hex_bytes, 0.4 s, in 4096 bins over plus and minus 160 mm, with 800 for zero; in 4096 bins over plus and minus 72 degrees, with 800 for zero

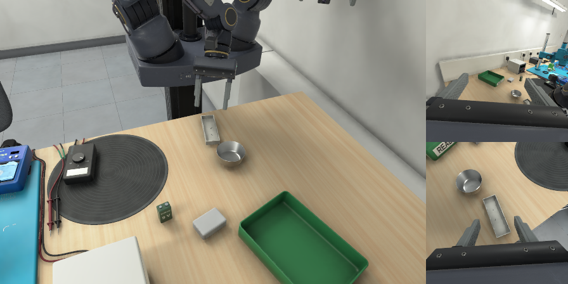R 10 463 634, -9 81 -58, -99 0 14, 66. L 288 219 752, -28 7 -96, -96 3 28, 110. Camera 534, 2 69 72, 100 -3 0

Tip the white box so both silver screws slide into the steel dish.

6D28788818E38086CD661800800800800800800000
